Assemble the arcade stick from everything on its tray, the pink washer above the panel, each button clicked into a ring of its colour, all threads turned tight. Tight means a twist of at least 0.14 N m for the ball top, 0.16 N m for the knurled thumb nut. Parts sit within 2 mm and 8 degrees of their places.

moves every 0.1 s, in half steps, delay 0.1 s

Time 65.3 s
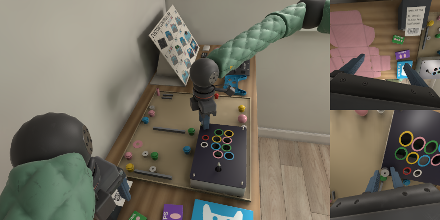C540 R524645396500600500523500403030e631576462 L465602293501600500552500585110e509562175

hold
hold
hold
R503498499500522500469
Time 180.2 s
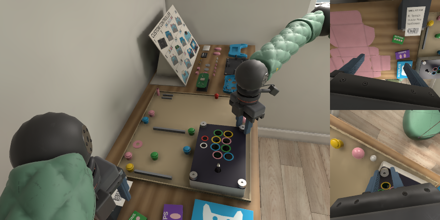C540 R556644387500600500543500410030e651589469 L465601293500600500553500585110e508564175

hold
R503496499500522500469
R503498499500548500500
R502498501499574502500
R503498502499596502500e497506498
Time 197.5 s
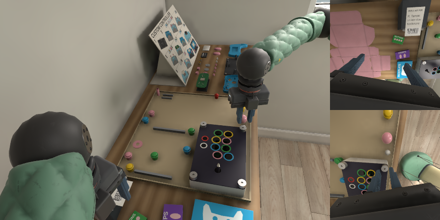C540 R557635388500600500600500508024e652591469 L465602293500600500553500585110e508564176

R517494536500438500500e530502509
R516502533500440500500e530504509
R517518528500448500500e523512506 Le494508508
R511530522500462500500
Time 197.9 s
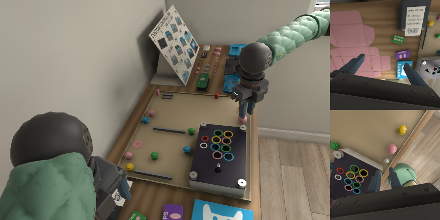C540 R560636396500600500586500551024e659591471 L465601293500600500553500585110e508564175

R507544512500480500500
R502542504
R503532499
R503518499
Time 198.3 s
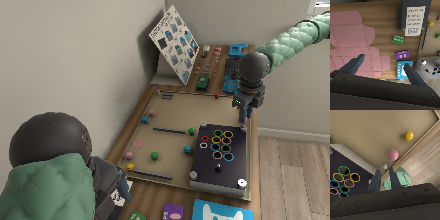C540 R561645398500600500579500562024e662594472 L465601293500600500553500585110e508565176

R503506499
R502502501
hold
hold
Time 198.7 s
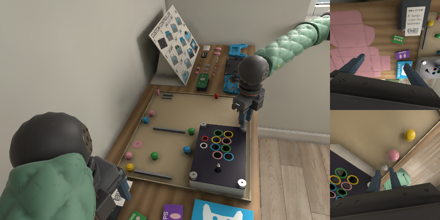C540 R561647398500600500579500562024e663596472 L465601293500600500553500585110e508565176

hold
R503506499
R502514497
R502518497
R501516498
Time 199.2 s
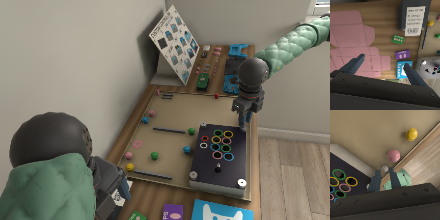C540 R561649397500600500579500561024e662597472 L465601293500600500553500585110e508565176

R503512499
R504508501
hold
R502500501
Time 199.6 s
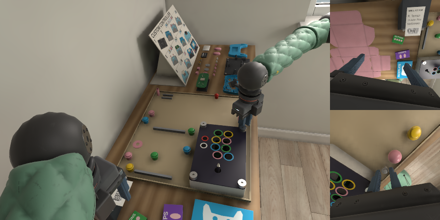C540 R561652397500600500579500561024e662598472 L465601293500600500553500585110e508565176

R502498501500500500476
hold
hold
hold
R503498499
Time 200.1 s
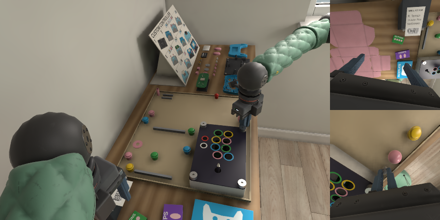C540 R561652397500600500579500561011e662599472 L465601293500600500553500585110e508565176

hold
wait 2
R502488501
R500474500
R495456497500498500500
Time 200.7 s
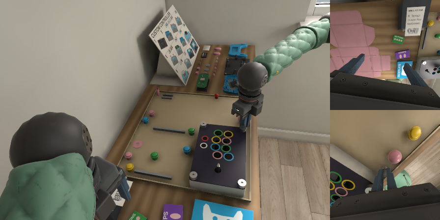C540 R561652397500600500579500561010e662598472 L465601293500600500553500585110e508565176

R490442490500496500500e472472495
R474434482500492500500
R457438471500488500500
R439460461500484500500
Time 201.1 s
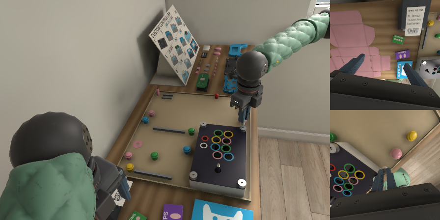C540 R557640395500600500577500564010e657592471 L465601293500600500552500585110e508565175

R428482453499482502500
R423492453499480502500
R425494454501480503500
R426494452502482501500
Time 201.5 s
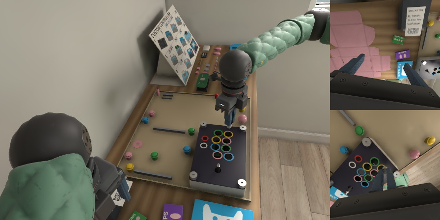C540 R542635386501600500567500574010e639591465 L465602293501600500553500585110e508565176

R426494452500482500500
R434496458499484502500e426500457
R449502468499486502500e443500466 Le493500514
R472506481501490503500
